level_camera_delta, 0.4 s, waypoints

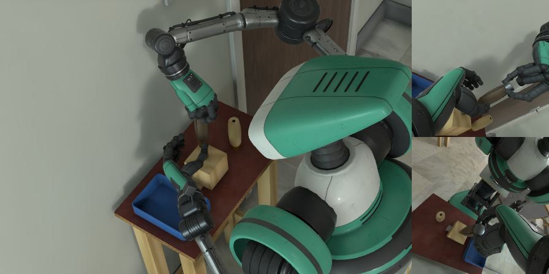R -126 1239 1068, -13 99 10, 80 17 -58, 20, tips 15 30 124, 24 66 125, 6 64 125, -10 43 55, -22 41 51. L -150 1304 1024, 42 0 91, 91 1 -42, 48, tips 15 -15 124, 21 -78 126, 4 -79 125, -12 -79 122, -27 -81 109. Base. Camera 1493, -7 78 62, 100 9 0

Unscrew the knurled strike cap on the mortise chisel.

R501499500500455500485t502524492i498487496m500490496r500500500l501499501 L501500500500500500501t500500500i500500500m500499500r500500500l500500500 B500500500
